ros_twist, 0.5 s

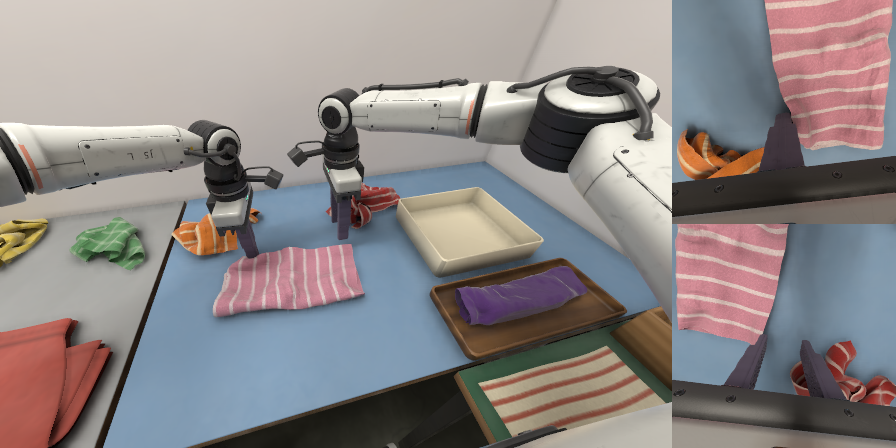R 562 -142 49, 0 0 -100, 100 -2 0, 50. L 555 67 19, -1 0 -100, -99 11 1, 0. Base. Head -15 42. Camera 151 -22 439, 72 -19 -67, -26 -97 0

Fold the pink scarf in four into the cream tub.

right_twist: {linear: {x: 0.000, y: 0.000, z: 0.000}, angular: {x: 0.00, y: 0.00, z: 0.00}}
right_gripper: {position: 0.050}
left_twist: {linear: {x: -0.028, y: 0.017, z: 0.060}, angular: {x: 0.00, y: -0.02, z: 0.00}}
left_gripper: {position: 0.000}
cmd_vel: {linear: {x: 0.000, y: 0.000}, angular: {z: 0.000}}
head: {pan: 0.00, tilt: 0.00}
